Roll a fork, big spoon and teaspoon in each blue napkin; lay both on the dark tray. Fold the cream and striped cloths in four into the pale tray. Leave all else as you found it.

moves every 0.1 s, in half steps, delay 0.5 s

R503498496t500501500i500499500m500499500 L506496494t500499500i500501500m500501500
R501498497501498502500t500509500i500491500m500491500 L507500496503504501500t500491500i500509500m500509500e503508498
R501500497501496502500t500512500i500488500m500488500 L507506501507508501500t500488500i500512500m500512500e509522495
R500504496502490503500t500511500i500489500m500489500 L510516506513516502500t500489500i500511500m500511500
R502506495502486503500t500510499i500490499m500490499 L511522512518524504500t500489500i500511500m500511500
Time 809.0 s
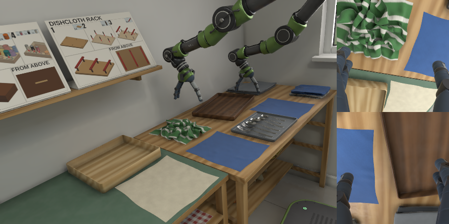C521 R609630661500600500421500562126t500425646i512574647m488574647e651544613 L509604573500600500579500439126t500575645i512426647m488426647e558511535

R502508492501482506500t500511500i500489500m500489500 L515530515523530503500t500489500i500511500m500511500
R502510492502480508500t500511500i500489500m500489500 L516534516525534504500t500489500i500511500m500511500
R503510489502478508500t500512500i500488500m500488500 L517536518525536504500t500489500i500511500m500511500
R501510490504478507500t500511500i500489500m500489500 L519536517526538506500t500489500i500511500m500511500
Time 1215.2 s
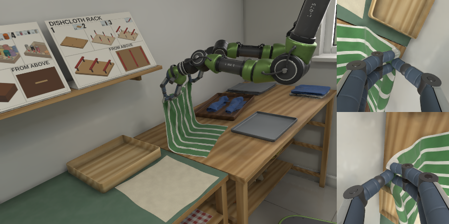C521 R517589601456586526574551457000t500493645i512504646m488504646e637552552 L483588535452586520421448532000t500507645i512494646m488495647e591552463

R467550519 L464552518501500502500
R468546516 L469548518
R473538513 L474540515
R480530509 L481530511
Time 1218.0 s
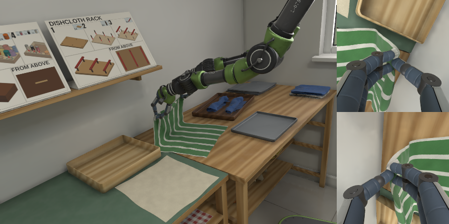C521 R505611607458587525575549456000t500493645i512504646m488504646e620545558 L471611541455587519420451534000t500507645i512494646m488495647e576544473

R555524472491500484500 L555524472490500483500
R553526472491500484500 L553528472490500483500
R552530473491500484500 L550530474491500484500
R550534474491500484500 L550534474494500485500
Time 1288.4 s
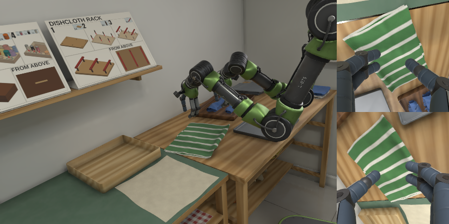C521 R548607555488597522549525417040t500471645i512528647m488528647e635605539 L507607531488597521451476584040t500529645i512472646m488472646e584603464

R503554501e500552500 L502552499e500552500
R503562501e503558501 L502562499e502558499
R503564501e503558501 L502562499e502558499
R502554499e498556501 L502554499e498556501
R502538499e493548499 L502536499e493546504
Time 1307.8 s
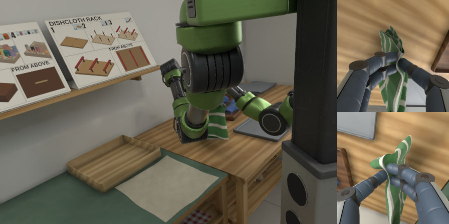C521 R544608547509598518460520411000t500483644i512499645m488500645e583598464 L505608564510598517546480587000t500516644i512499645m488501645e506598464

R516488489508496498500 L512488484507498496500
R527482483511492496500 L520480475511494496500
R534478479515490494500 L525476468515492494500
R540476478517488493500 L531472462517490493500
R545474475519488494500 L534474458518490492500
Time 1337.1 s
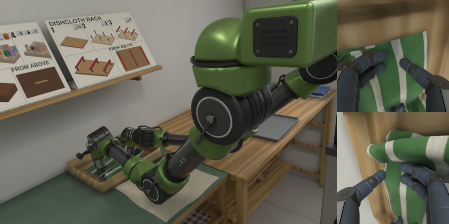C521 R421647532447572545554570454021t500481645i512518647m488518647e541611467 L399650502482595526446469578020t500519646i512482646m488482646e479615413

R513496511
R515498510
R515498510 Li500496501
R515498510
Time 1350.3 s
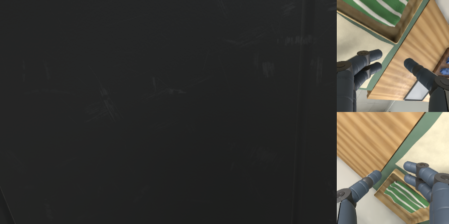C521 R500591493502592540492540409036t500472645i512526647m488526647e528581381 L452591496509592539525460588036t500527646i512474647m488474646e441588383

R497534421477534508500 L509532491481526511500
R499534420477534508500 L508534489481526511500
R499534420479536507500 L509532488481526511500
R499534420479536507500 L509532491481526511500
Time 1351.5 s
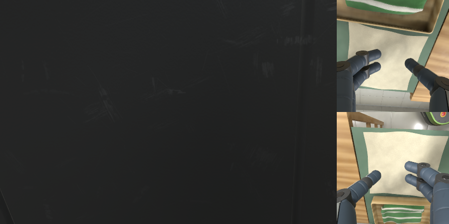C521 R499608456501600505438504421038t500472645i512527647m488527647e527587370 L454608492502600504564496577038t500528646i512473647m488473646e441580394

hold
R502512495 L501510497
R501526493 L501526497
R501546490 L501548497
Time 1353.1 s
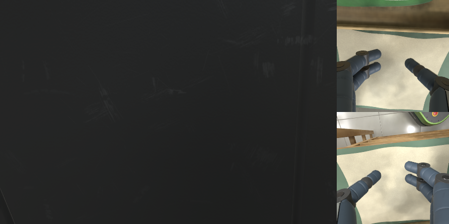C521 R499636447499600498429498429038t500472645i512527647m488527647e530591362 L455636492498600498571502570038t500528646i512473647m488473646e442581393

hold
hold
L502498499
R502498499
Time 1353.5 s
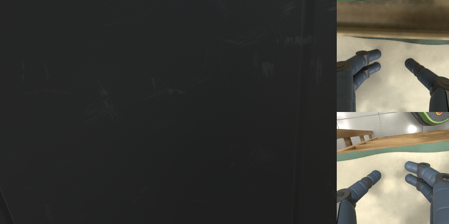C521 R498649447500600499429499430038t500472645i512527647m488527647e531592361 L455649492499600499571502570038t500528646i512473647m488473646e441581394

hold
R502500499 L502498499
R502502499 L501502497
R501504497 L501506497
R501506497 L501508497
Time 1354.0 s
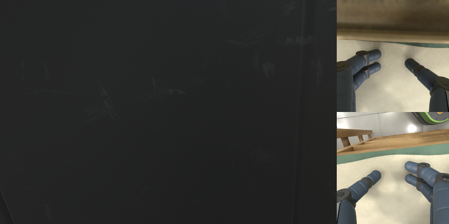C521 R498652447499600499429498430038t500472645i512527647m488527647e531592361 L455652492499600499571502570038t500528646i512473647m488473646e441580394

R501506497 L501508497
R501506497 L501506497
R502506499 L501506497
hold
R502502499 L500506496
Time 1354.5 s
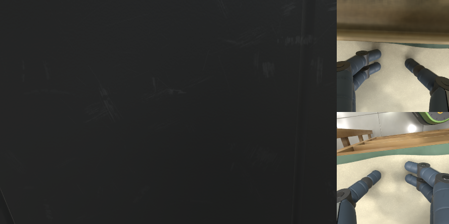C521 R499653447499600499429498430038t500472645i512527647m488527647e531592361 L455653492499600499571502570038t500528646i512473647m488473646e441580395

hold
hold
Rt500504500i500496500m500496500 Lt500496500i500505500m500504500
R501504497t500505500i500495500m500495500 Lt500495500m500505500
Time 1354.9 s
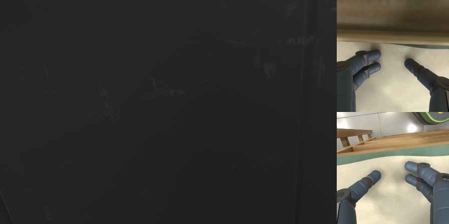C521 R499654447499600499429499430038t500472645i512527647m488527647e531592361 L455653492499600499571501570038t500528645i512473647m488473646e441580395

Rm500495500
R501506497t500505500i500495500m500495500 Lt500500499i500506500m500505500
Rt500505500i500495500m500495500 Lt500501500i500506500m500505500
Rt500506500i500495500m500495500 Li500506499m500505500
Ri500494500m500495500 Li500506499m500505500
Rt500504499i500494500m500495500 Li500506499m500505500
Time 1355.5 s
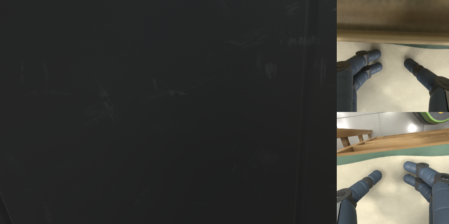C521 R499654447499600499429499430033t500474646i512525647m488524647e531592361 L455653492499600500571501570034t500526646i512474647m488477646e441580395

Rt500502499i500494500m500495500 Li500505500m500505500
Ri500494499m500495500 L500506496i500504500m500505500
Ri500494500m500495500 Li500504500m500505500
R501504497t500501500i500499500m500495500 L500508496i500505500m500505500
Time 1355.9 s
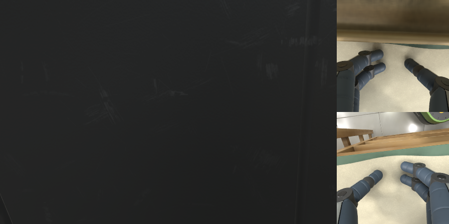C521 R499654447499600500429499430027t500475646i512520647m488518647e531592361 L455653492499600500571501570031t500527645i512478647m488482646e441580395

Rt500501500m500495500 Li500505500m500505500
R502506499m500495500 Li500505500m500505500
Rm500495500 Li500505500m500501500
Rm500494500 L501506497i500505500
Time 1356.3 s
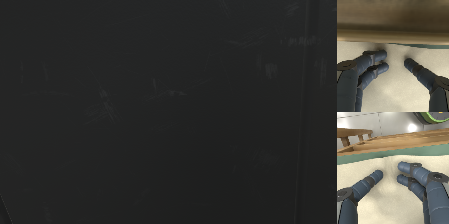C521 R498654447499600499429499430022t500476646i512516647m488513647e531592361 L455653492499600500571501570025t500527645i512483647m488487647e441580395

Rt500505499i500496499m500496499 Li500505500
Rt500513496i500490497m500490496 Li500505500
Rt500520492i500484494m500484492 L501508497i500506500
Rt500519492i500485494m500483492 Li500501500
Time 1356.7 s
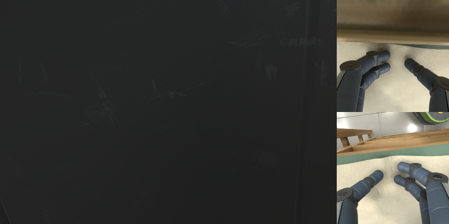C521 R498654447499600499429499430019t500476646i512516647m488508647e531592361 L455653492499600499571501570022t500528646i512488647m488490647e441580395

Ri500489495m500488494 Lt500491498i500507497m500507497
R502502499t500511496i500494498m500487494 L501506497t500483494i500513493m500513494
R502504499t500511496i500496499 Lt500478491i500518491m500516492
Lt500482493m500513494
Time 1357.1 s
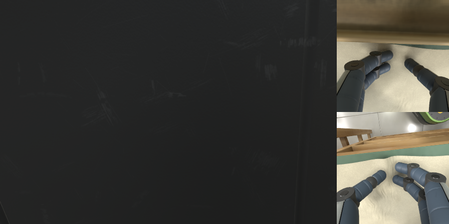C521 R498654447499600499429498430006t500484644i512510645m488503646e531592361 L455653492499600499571501570020t500528646i512492647m488489647e441579395

R501506497t500511495i500495498m500485493 L500500496t500490497i500508497m500508497
L501500497t500493498
R502498499 L502498499t500506505i500496505m500495505
Rt500512495 Lt500505505i500492505m500493505
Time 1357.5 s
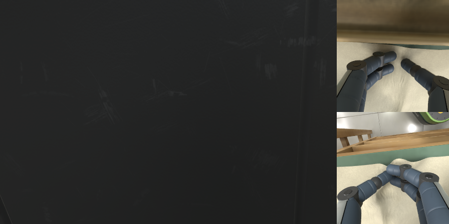C521 R499654447499600499429498430000t500490641i512499641m488501645e531592361 L455654492499600499571501570001t500517642i512500643m488498643e442579395

Rm500485493 Lt500504504i500496504m500497504
Ri500495498m500484492 Lt500500502m500500502
Lt500499501
Rt500511495 Lt500498501
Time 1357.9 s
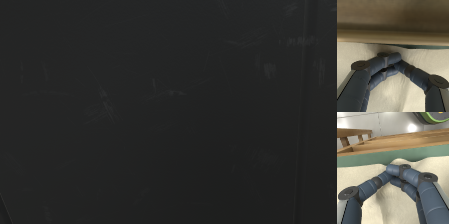C521 R499654447499600499429499430000t500490642i512498642m488501645e531592361 L455654491499600499571502570000t500511641i512504642m488503642e441580395

Ri500493497m500487493 Lt500497501
Rt500511495 Lt500496500
Rt500510496i500494498m500488494 Lt500501500i500487500m500489500
R499498498t500499500i500506501m500502499 L499504494t500510500i500479499m500478499
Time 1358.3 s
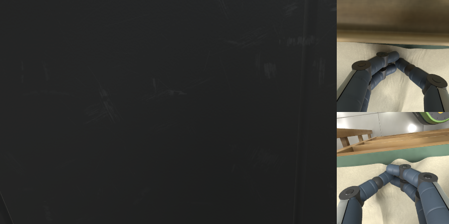C521 R499654447499600499429498430000t500492641i512499642m488500646e531592361 L455654492499600499571501570000t500512644i512501646m488500646e441580395

R499496498t500481504i500523504m500519502 L499502494t500522500i500468498m500472499
R499492498t500470504i500529504m500533502 L499496494t500534499i500465499m500467499
R499490498t500473503i500530503 L503492496t500535499i500476500m500472499
R502488499i500521501m500525501 L503490496t500528497i500490501m500487500
R502486499m500514500 L503486496t500503500i500500501m500498501
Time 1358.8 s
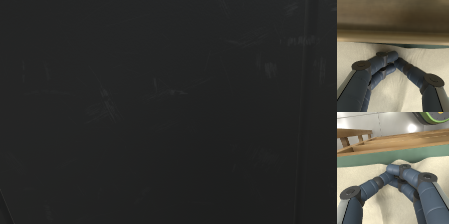C521 R499654447499600499429498430000t500493641i512499643m488497645e531592361 L455653492499600499571501570000t500511645i512499647m488498647e442580395

R501486497m500508499 L503486496t500492502m500503501
R499486498 L501484497t500489502
R499486498 L501486497t500493501m500502500
R499486498m500501500 L500486496
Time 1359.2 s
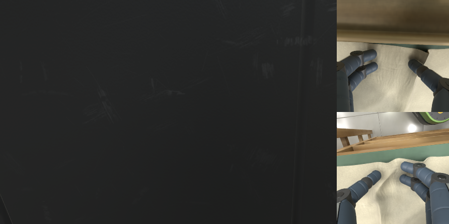C521 R498653447499600499429498430039t500468645i512525647m488523647e531592361 L455653491499600499571501570059t500540645i512463645m488464646e441580395

R500486500 L502488495
R499488498 L503486496
R500490500 L503488496
R501492497
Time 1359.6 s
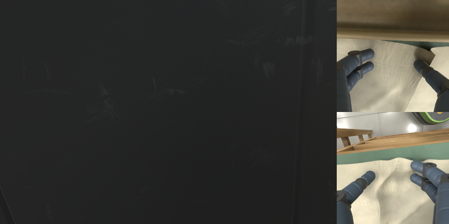C521 R498651447499600499429498430057t500462645i512537647m488536647e531592361 L455652491499600499571501570062t500541645i512463646m488462647e442581394

hold
hold
hold
R499498498t500503500i500496499m500496500 L504498500t500496500i500504500m500504500
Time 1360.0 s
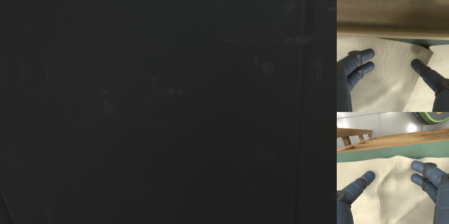C521 R498649447499600499429498430057t500462645i512537647m488537647e531592361 L455650491499600499571501570059t500538645i512463646m488463646e442581393

R497500499500502500500t500506500i500495499 L507498505t500495500
R494500501t500503500i500497500m500497500 L512498509t500497500i500503500m500503500
R494502501t500506499i500495499m500495499 L516498512498502501500t500494499i500505499m500505499
R492504502t500499500i500500501m500499500 L517500514t500487497i500510498m500511498
R494506501i500501500 L517502514t500501500i500500501m500501500
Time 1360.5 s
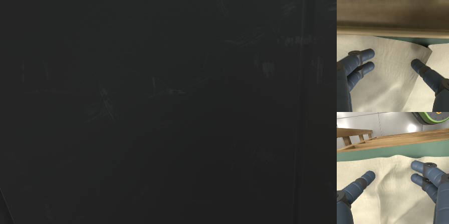C521 R498648447499600499429498430057t500462645i512537647m488537647e531592361 L455649491499600499571502570059t500538645i512463646m488463646e442581393

R494512501 L515508510i500497501m500497501
R496516500 L511512508t500507502
R496516500 L507514505
R497514499 L505514502
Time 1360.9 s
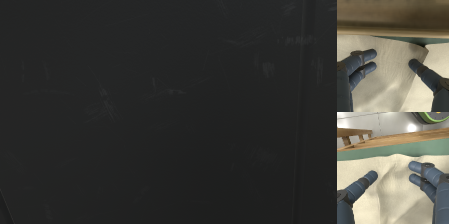C521 R497649448499600499428498430048t500467645i512532646m488533646e530591362 L457649492499600499571502570050t500534645i512467646m488467646e442580395

R499510498
hold
hold
L501498497
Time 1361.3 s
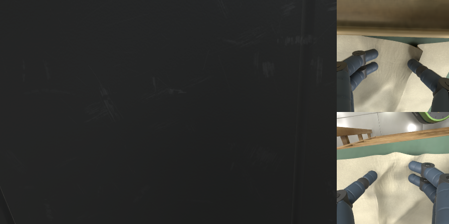C521 R496651448499600499428498430050t500466645i512533646m488532647e529591363 L459650495498600498572503569048t500533645i512468647m488468646e443577398

hold
hold
R502500499 L501500497
R502504499 L501504497
